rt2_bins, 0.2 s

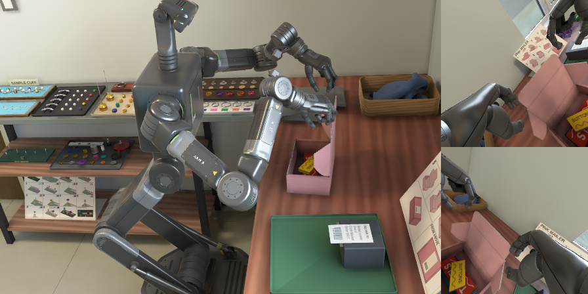R 492 -113 282, 14 25 -96, 93 30 21, 28, tips 15 25 124, 24 69 125, 6 69 125, -10 40 66, -21 39 59. L 504 127 282, 22 -6 -97, -88 42 -23, 30, tips 15 -24 125, 24 -70 125, 6 -69 125, -10 -40 66, -21 -39 59. Base. Camera 488 -1522 1083, -18 83 -52, 98 15 -10

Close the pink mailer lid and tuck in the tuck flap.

0 143 139 134 140 155 92 176 128 128 128 128 128 128 128 128 128 128 128 128 128 128 128 145 113 135 114 158 159 175 128 128 128 128 128 128 128 128 128 128 128 128 128 128 128 128 128 128
